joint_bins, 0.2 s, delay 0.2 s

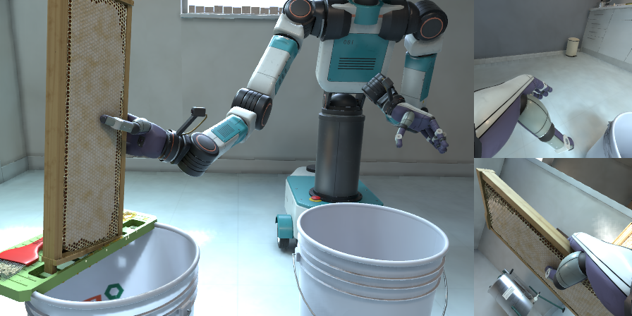R joints 54 23 9 49 67 45 31, 745 -607 603, 91 -32 26, -38 -89 25, 22, tips 18 42 119, 20 82 124, 3 77 126, -13 75 120, -28 78 107. L joints -2 12 -47 143 -66 -97 119, 383 121 497, 65 -12 -75, -18 -98 0, 93, tips 15 10 122, 21 -103 119, 4 -105 123, -13 -106 119, -28 -102 98. Torso joints 44. Camera 1421 -373 705, -97 0 -24, -1 100 2

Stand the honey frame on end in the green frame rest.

132 128 128 122 127 127 125 19 127 128 128 128 128 128 128 128 128 128 129 128 128 128 128 128 128 128 128 128 128 128 255 128 128 128 128 128 128 128 128 128 128 128 128 128 128 128 128
